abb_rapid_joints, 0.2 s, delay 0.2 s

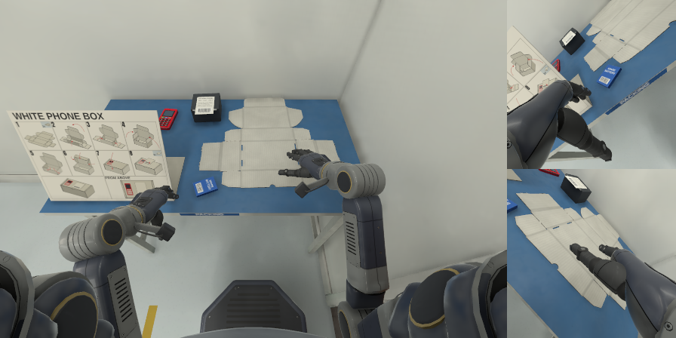R joints 43 5 -46 121 14 -82 -11, 440 -151 906, 10 3 -99, 94 31 11, 48, tips 79 77 89, 26 137 104, 4 144 111, -16 134 108, -35 114 96. L joints 8 -19 12 137 19 -81 -20, 330 240 896, 5 0 -100, -100 9 -5, 96, tips 15 12 123, 21 -106 124, 4 -106 125, -13 -107 122, -28 -104 102. Torso joints 594. Base. Head 0 55. Camera 104 0 1444, 57 0 -82, 0 -100 0
T_ROB_R: MoveAbsJ [42.9,5.4,-45.6,120.8,13.6,-82.2,-10.7], vmax, fine, tool0;
T_ROB_R: g_MoveTo 48.3;
T_ROB_R: Set_thumb [79.1,77.0,89.3];
T_ROB_R: Set_index [25.8,137.0,104.4];
T_ROB_R: Set_middle [3.8,143.6,111.0];
T_ROB_R: Set_ring [-15.8,133.8,108.1];
T_ROB_R: Set_little [-34.8,113.6,95.7];
T_ROB_L: MoveAbsJ [8.4,-19.4,12.4,137.2,19.3,-80.8,-20.3], vmax, fine, tool0;
T_ROB_L: g_MoveTo 96.0;
T_ROB_L: Set_thumb [15.1,12.0,123.1];
T_ROB_L: Set_index [21.1,-105.7,124.2];
T_ROB_L: Set_middle [4.0,-106.2,125.3];
T_ROB_L: Set_ring [-12.5,-106.9,121.5];
T_ROB_L: Set_little [-28.1,-104.4,102.2];
Set_torso [594.0];
Set_base [0.0,0.0,0.0];
Set_head [0.0,55.0];

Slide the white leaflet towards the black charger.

T_ROB_R: MoveAbsJ [42.8,7.0,-45.4,119.6,14.5,-82.6,-10.6], vmax, fine, tool0;
T_ROB_R: g_MoveTo 28.4;
T_ROB_R: Set_thumb [55.2,103.8,75.0];
T_ROB_R: Set_index [26.5,143.5,96.8];
T_ROB_R: Set_middle [4.3,153.1,102.0];
T_ROB_R: Set_ring [-17.4,145.2,97.3];
T_ROB_R: Set_little [-40.0,122.4,85.8];
T_ROB_L: MoveAbsJ [8.4,-19.4,12.4,136.9,19.1,-80.5,-20.2], vmax, fine, tool0;
T_ROB_L: Set_thumb [15.1,11.0,123.1];
T_ROB_L: Set_ring [-12.5,-105.4,121.6];
T_ROB_L: Set_little [-28.1,-103.4,102.7];
Set_base [0.0,0.1,0.0];
